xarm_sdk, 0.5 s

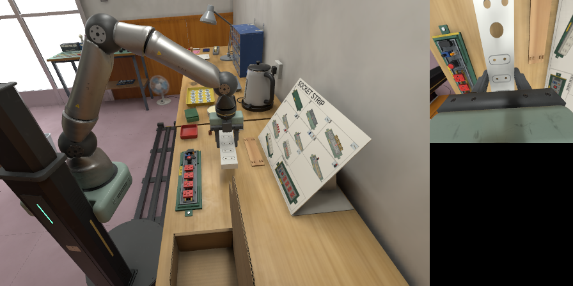R 138 -510 103, 0 0 -100, 16 -99 0, 53. Base. Camera -508 -584 575, 80 15 -58, 14 -99 -6
arm.set_servo_cartesian([138.1, -509.6, 102.6, -179.9, -0.1, 9.3])
arm.set_gripper_position(411)
base.move(0.0, 0.0, 0.0)

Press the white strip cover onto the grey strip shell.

arm.set_servo_cartesian([69.2, -419.0, 104.7, -179.8, 0.1, 11.3])
arm.set_gripper_position(335)
base.move(0.1, 0.0, 0.0)
